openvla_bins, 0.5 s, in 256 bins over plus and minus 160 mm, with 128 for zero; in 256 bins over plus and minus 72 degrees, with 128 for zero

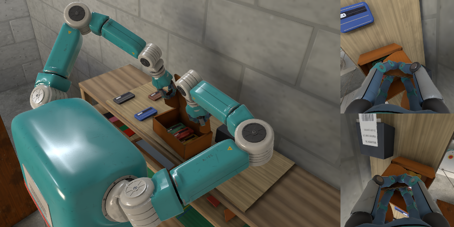R 119 26 1101, 27 56 79, -96 25 15, 2, tips 0 -8 122, 8 0 123, 0 8 123, -9 0 122. L -3 -80 1238, 33 61 72, 31 -79 53, 4, tips 0 7 123, 7 0 123, 0 -10 123, -9 0 123. Base. Camera 853, 3 -80 -60

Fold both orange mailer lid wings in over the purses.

115 130 135 136 153 151 0 128 128 128 128 128 128 129 127 128 128 128 128 128 142 120 124 106 101 0 128 125 127 125 128 126 128 132 125 131 128 126 128 128 128
